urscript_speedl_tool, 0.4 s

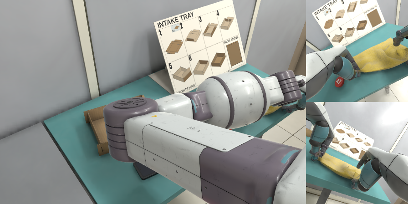R 474 675 805, -38 84 39, -43 -53 73, 30, tips 23 24 151, 22 93 155, 9 55 93. L 320 689 728, 8 100 6, 58 1 -82, 0, tips 21 -48 154, 24 -68 156, 9 -56 79. Base. Camera 710, 0 65 76, 100 1 0

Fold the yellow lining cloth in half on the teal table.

speedl(in_tool([0.000, 0.000, -0.050, 0.11, -0.01, -0.01]), a=5) # right
rq_move(154) # right
set_thumb([-0.005, -0.002, 0.002]) # right
set_index([0.000, 0.000, 0.000]) # right
set_middle([0.000, 0.000, 0.000]) # right
speedl(in_tool([0.000, 0.000, 0.000, 0.00, 0.00, 0.00]), a=5) # left
rq_move(255) # left
set_thumb([0.000, 0.000, 0.000]) # left
set_index([0.000, 0.000, 0.000]) # left
set_middle([0.000, 0.000, 0.000]) # left
set_base([0.000, 0.000, 0.000])
